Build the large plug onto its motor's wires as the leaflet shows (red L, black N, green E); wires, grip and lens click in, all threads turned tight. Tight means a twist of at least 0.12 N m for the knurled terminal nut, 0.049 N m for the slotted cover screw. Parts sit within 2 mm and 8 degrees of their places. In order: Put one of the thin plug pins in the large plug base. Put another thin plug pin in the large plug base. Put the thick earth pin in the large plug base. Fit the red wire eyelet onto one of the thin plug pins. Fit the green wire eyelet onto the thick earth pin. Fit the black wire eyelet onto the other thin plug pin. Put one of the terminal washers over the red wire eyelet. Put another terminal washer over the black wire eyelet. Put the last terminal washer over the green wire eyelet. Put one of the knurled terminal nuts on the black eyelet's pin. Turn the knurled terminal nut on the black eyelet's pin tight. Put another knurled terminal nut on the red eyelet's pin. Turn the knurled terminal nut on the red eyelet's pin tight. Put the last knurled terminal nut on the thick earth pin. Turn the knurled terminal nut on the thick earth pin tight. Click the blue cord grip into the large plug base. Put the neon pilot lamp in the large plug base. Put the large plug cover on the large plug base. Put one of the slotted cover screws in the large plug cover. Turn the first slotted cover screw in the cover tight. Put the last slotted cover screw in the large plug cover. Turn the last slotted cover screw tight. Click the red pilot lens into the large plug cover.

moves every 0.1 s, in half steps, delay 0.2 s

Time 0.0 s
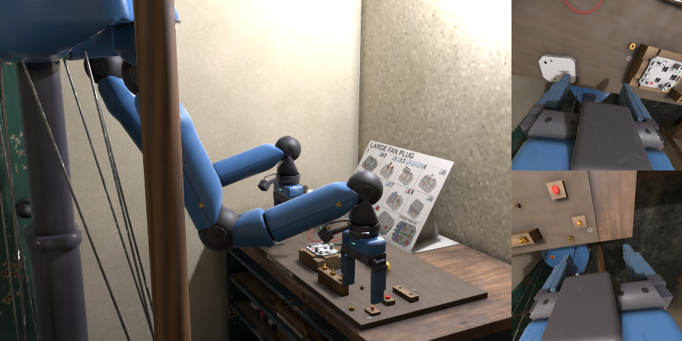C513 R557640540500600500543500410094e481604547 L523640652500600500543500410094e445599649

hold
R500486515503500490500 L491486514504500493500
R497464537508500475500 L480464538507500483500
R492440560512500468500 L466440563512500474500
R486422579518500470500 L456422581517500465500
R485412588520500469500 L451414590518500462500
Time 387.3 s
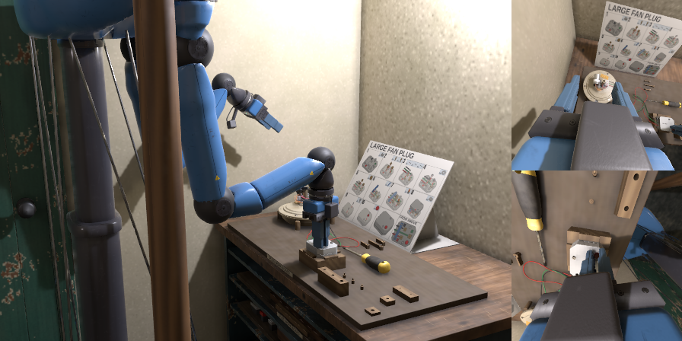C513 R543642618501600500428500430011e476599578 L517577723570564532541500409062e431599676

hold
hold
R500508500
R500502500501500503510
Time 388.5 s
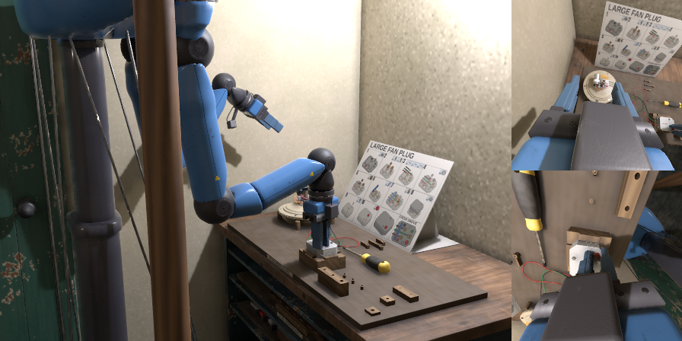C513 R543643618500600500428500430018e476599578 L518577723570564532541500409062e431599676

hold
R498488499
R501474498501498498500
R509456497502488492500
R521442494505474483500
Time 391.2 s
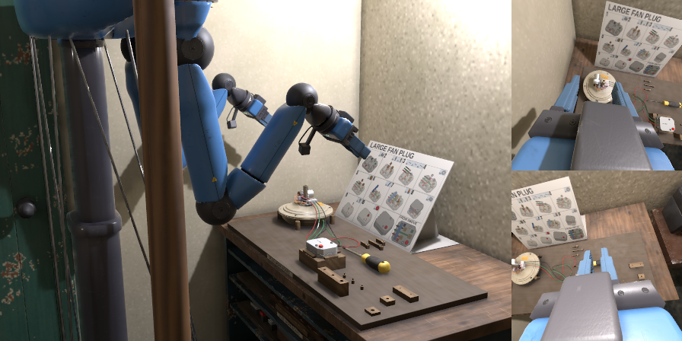C513 R569578609570565531541500409018e477599575 L518577723570564532541500409062e431599676

done
